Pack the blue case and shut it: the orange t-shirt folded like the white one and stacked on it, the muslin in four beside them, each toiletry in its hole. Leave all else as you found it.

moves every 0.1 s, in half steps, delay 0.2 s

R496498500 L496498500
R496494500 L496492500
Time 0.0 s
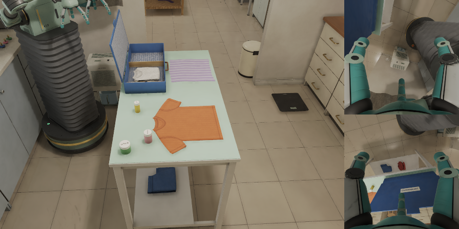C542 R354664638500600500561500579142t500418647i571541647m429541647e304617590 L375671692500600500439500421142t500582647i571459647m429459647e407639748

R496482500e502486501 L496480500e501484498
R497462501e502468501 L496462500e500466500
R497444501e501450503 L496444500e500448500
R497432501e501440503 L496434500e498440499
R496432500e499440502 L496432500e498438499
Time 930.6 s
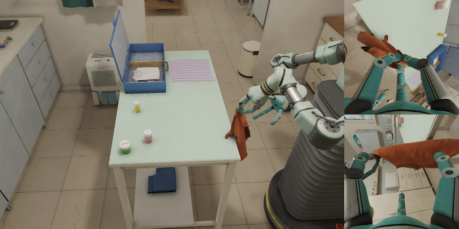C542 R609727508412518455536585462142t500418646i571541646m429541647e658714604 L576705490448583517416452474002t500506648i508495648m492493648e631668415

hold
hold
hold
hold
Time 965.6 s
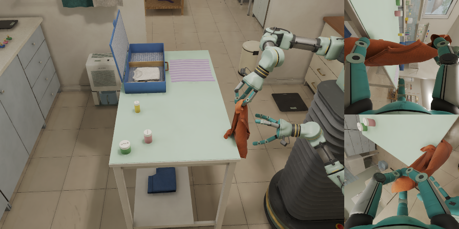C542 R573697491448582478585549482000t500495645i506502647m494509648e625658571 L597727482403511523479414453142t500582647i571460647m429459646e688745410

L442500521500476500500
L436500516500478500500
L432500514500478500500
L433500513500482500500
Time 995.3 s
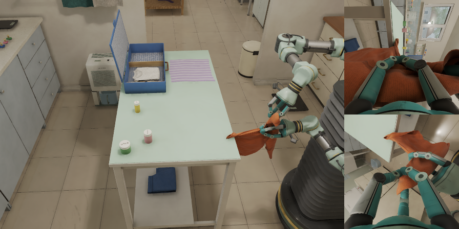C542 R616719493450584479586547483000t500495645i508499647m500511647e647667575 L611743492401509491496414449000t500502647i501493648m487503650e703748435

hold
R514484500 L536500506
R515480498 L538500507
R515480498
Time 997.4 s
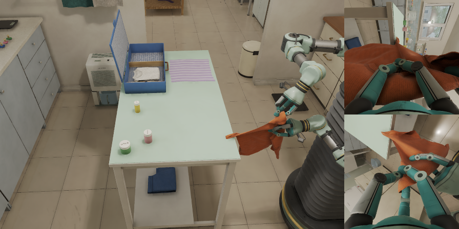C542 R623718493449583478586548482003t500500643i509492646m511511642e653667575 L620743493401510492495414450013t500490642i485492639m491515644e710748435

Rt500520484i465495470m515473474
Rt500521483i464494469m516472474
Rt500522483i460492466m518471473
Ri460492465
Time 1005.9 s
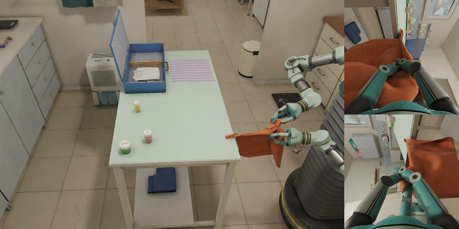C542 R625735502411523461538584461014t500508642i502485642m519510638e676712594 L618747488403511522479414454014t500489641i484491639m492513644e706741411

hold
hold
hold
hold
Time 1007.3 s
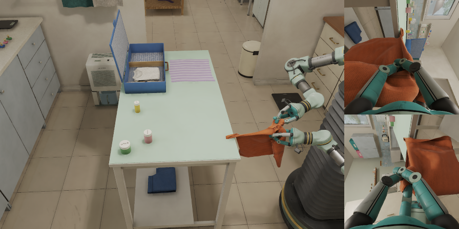C542 R628735502411523461538584461014t500508642i502485643m519510638e678715594 L621748488403511522479414454014t500488641i484491639m491513645e708742411

hold
R521504508 L526490493
R528504508 L528490494
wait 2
R521502508 Lm540506465
hold
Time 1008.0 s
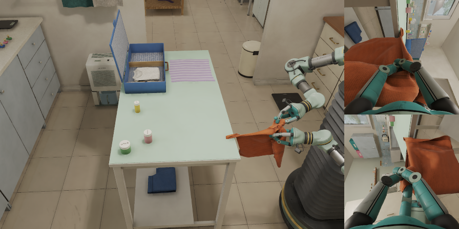C542 R629735502411522461538584461014t500508642i502485643m519510638e678715594 L621748488403512522479414454014t500489641i484491639m492513645e708742411

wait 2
R525504509 L529490492e503496488
R530504509 L531490491
R530504509
hold
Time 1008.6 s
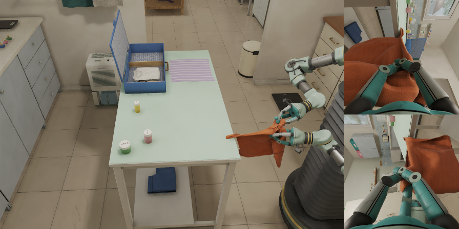C542 R630735502411522461538584461014t500508642i502485643m519510638e678716594 L621748488403512522479414454014t500488641i484491639m491513645e708742411

hold
hold
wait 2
R527504510 L529490492
R531504510 L531490491
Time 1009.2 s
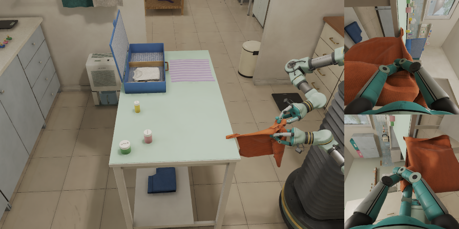C542 R631735502411522461538584461014t500508642i502485643m519510638e679716594 L622748488403512522479414454014t500488641i484491639m491513645e708741410

R531502510i464495467 L533490492
L531490491m541506464
Rt500519482
hold
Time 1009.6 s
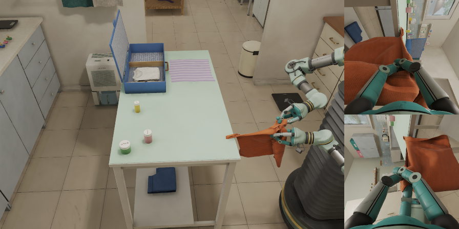C542 R632735502411522461538584461014t500508643i502485642m519510638e679717594 L622748488403512522479414454014t500488641i484491639m491512645e708742410

Ri464495468 Lt500484484
hold
R527504510 L531490491
R531504510 L534490491t500484485
R534504510 L536490492
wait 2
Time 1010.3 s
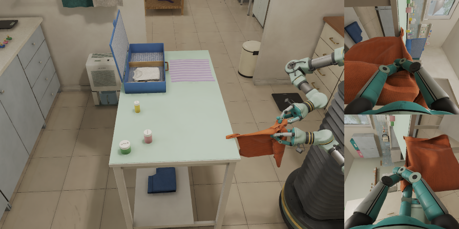C542 R633735502411522461538584461014t500508642i502485643m519510638e680717594 L623748488403512522479414454014t500489640i484491639m491512645e709742411

Li484527473
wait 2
R531502510 L536488492
R536502511 L539490491
R536502511e504500505 L539490491
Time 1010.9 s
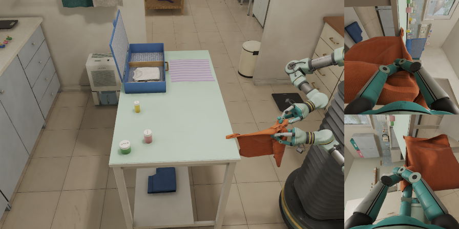C542 R633735502411522461538584461014t500508643i502485642m519510638e680718594 L623748488403512522479414454014t500489641i484490640m491512646e709742411

Re501498506
hold
Li484528472
hold
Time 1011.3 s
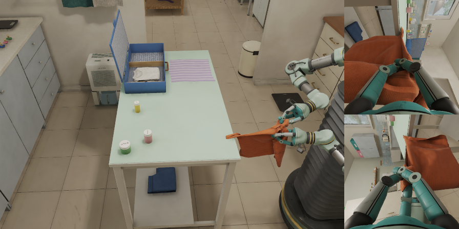C542 R634735502410522461538584461014t500508643i502485643m519510638e680718594 L624748488403512522479414454014t500489641i484490640m491512646e710742411

hold
hold
hold
hold
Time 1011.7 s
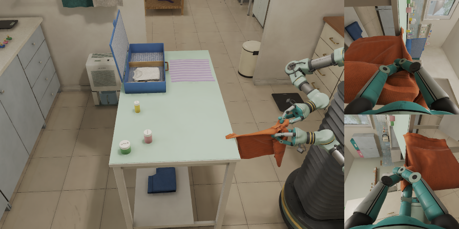C542 R635735502410522461538584461014t500508643i502485642m519510638e680718594 L624748488403512522479414454014t500489641i484490640m491511646e710743411

hold
hold
hold
R534500510 L537488490
R539500510 L541488490
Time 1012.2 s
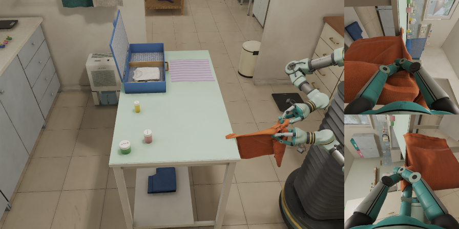C542 R635735502410522461538584461014t500508643i502485643m519510638e680718594 L624748488403512522479414454014t500489641i484491640m491512646e710743411

R539502510
R533502511
hold
hold
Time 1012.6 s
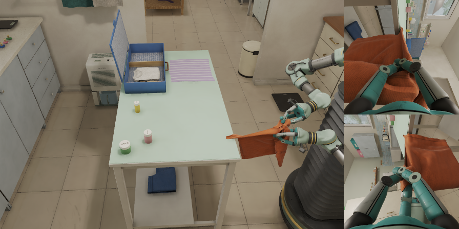C542 R637735502411522461538584461014t500508643i502485643m519510638e681719594 L626747488403511522479414454014t500489641i484491640m491512645e711743410

hold
hold
hold
hold
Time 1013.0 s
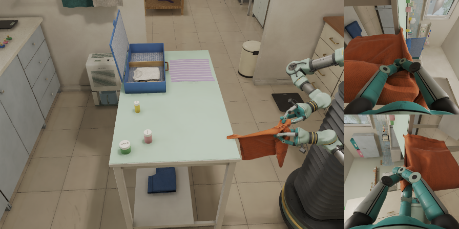C542 R637735502411522461538584461014t500508642i502485643m519510638e681719594 L626747488403511522479414454014t500489641i484491640m491513645e711743410

hold
hold
hold
hold
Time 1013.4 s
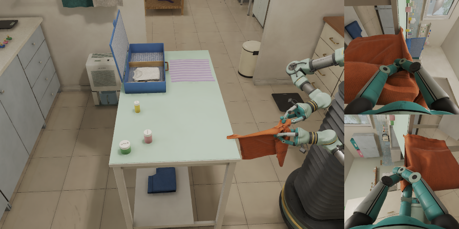C542 R637735502411522461538584461014t500508643i502485643m519510638e681719594 L627747488403511522479414454014t500489641i484491640m491512645e711743410

hold
hold
hold
hold
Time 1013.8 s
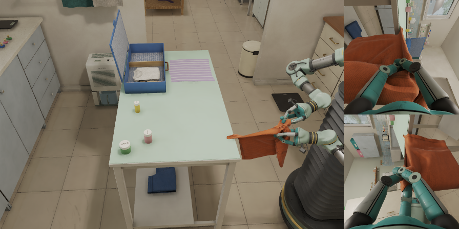C542 R637735502411522461538584461014t500508642i502485643m519510638e681719594 L626747488403511522479414454014t500489641i484491640m491513645e711743410

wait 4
R529504511 L529492492
R533504511 L533492492
R533504511 L533494492
hold
L526492493
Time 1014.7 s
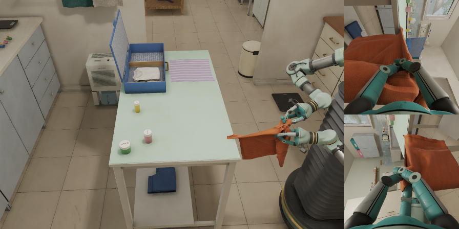C542 R638735502411522461538584461014t500508643i502485642m519510638e681720594 L627747488403511522479414454014t500489641i484491640m491513645e711743410

hold
hold
hold
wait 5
R529504511 L530492493
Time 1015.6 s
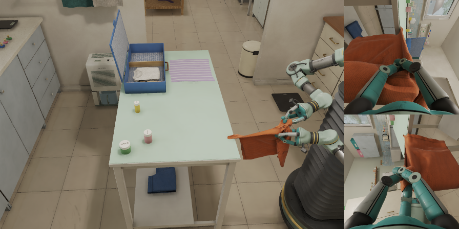C542 R638735502411522461538584461014t500508643i502485642m519510638e682720594 L628747488403511522479414454014t500489641i484491640m491513645e712743410

R533504511 L536492492
R535504512 L538492493
hold
hold
hold
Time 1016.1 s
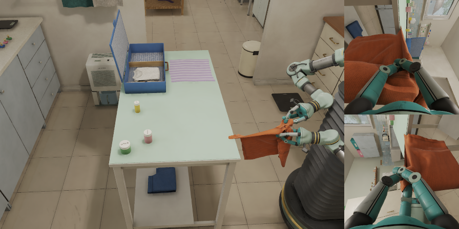C542 R640735502411522461538584460014t500508642i502485643m519510638e683721594 L630747488403511522479414454014t500489641i484491640m491512645e713744410

hold
hold
hold
hold
hold
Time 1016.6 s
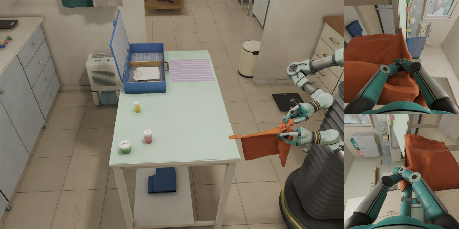C542 R640735502411522461538584460014t500508643i502485643m519510638e683721594 L630747488403511522479414454014t500489641i484491640m491513645e713744410

hold
hold
R529504511 L529492492
R533504511 L535492493
R534504510 L536492492
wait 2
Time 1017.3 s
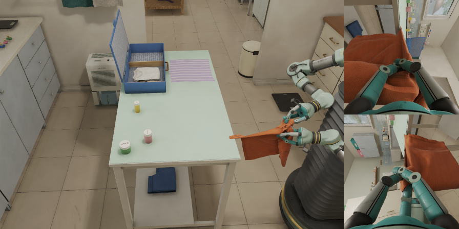C542 R641735502411522461538584460014t500508642i502485643m519510638e683721594 L631747488403511522479414454014t500489641i484491640m491513645e714744410

hold
hold
hold
L523492493
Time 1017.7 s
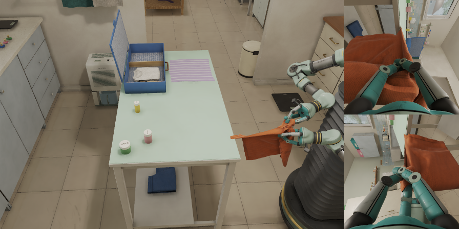C542 R642735502411522461538584460014t500508643i502485642m519510638e684722594 L632747488403511522479414454014t500489641i484491640m491513645e715744410

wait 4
R529502511 L530492493
R535502512 L535492493
L538492493
hold
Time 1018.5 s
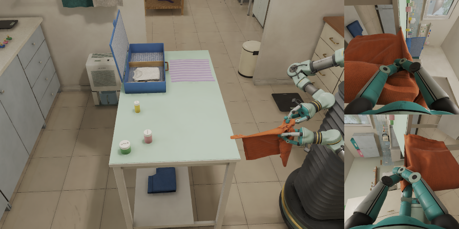C542 R642735502411522461538584460014t500508642i502485643m519510638e684722594 L632747488403511522479414454014t500489641i484491640m491513645e715744410

R524504510
hold
hold
hold
hold
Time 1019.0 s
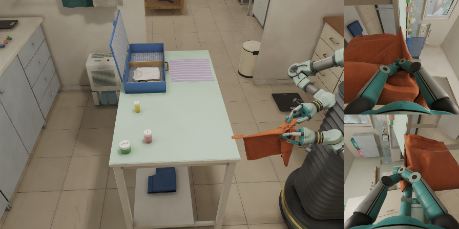C542 R643735502411522461538584460014t500508642i502485643m519510638e684723594 L633747488403511522480414454014t500489641i484491640m491512645e716745410

hold
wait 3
R529504511 L530494493
R536504511 L536494494
hold
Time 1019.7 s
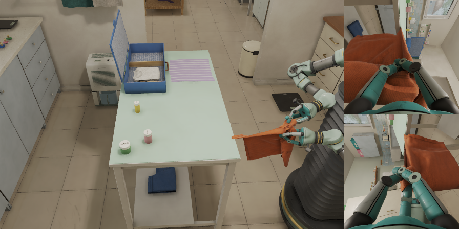C542 R643735502411522461538584460014t500508643i502485642m519510638e684723594 L633747488403511522480414454014t500489641i484491640m491512645e716745410

L533492492
hold
hold
hold
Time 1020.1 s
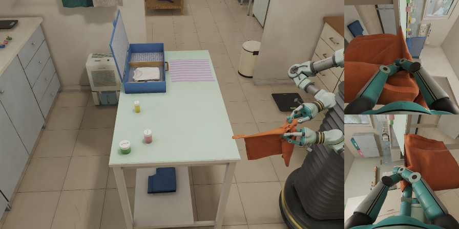C542 R645735502411522461538584460014t500508642i502485643m519510638e685724594 L635747489403511522480414454014t500489640i484491640m491513645e717745410

R524502510
hold
hold
hold
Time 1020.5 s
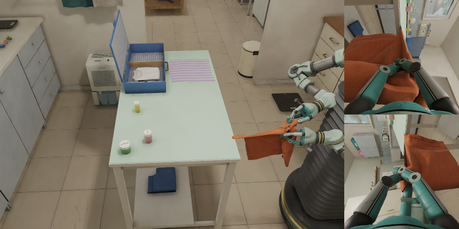C542 R645735502411522461538584460014t500508643i502485642m519510638e685724594 L635747488403511522479414454014t500488641i484491640m491512645e717745410

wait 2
R530504512e504498505 L532492494
R536504511e507500504 L539492494
R536504511e507502504
R533502511e507502504
R529502511e506500506 Li485527473
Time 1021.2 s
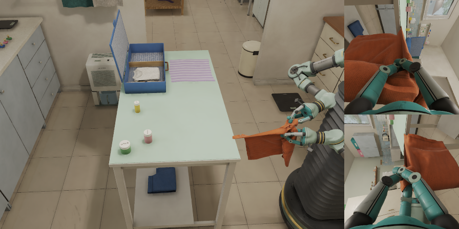C542 R646735502410522461538584460014t500508642i502485643m519510638e685724593 L636748489403511522479414454015t500488640i483491639m492513645e717745410

Re505498508
hold
hold
hold
hold
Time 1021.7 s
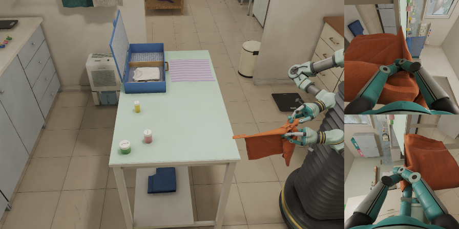C542 R647735502410522461538584460014t500508643i502485642m519510638e686724593 L636747489403512522479414454015t500488640i483491639m492512645e718745410

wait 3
R533502511 L535492493
R538502512 L540492492
R540502511 L542492493
L538492493
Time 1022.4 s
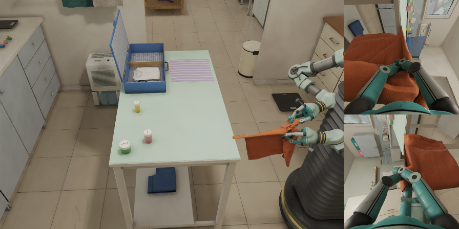C542 R647735503410522461538584460014t500508643i502485643m519510638e686724593 L636748489403512522479414454015t500488640i483491639m492512645e718745410

hold
hold
hold
hold
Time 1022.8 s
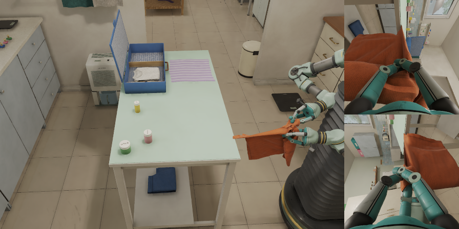C542 R648735502410522461538584460014t500508643i502485642m519510638e687725593 L637748489403512522479414454015t500488640i483491639m491512645e719746410

hold
R535504512 L538492493
R542504512 L544492494
hold
R538502512
L538492493
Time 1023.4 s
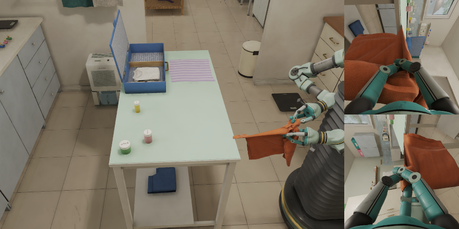C542 R649735503410522461537584460014t500508643i502485643m519510638e687726593 L638748489403512522479414454015t500488640i483491639m491512645e719746410

hold
hold
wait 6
Le500494486
Le487488480
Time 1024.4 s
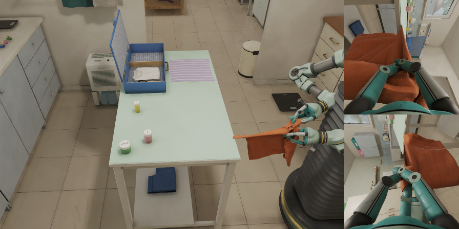C542 R650735503410521461537584460014t500508643i502485643m519510638e688726593 L638748489403512522479414454015t500488640i483491639m491512646e720746410

Le476482478
R535502512 L539492494
R542502512 L544490494
R546502512 L548492495
